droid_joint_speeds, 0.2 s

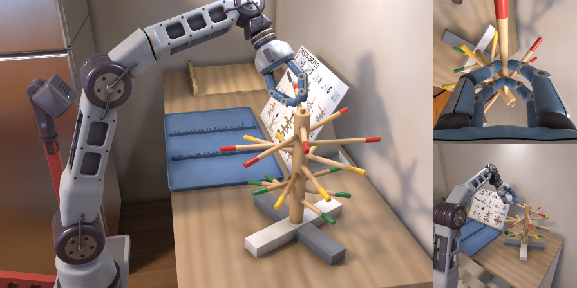R joints -14 13 64 -35 86 32, 871 -8 300, 38 -50 -78, 82 -21 53, 7, tips 18 -11 147, 18 12 147, -18 6 144, -18 -6 144. Torso joints 69. Camera 568 -958 722, 10 87 -48, 99 -13 -4

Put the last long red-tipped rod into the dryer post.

[0.19, -0.11, 0.11, 0.06, -0.10, -0.16, 1.00, 0.000, 0.000, 0.000, 0.000, -0.007, -0.001, 0.000, -0.012, -0.001, 0.000, 0.011, 0.000, 0.000]
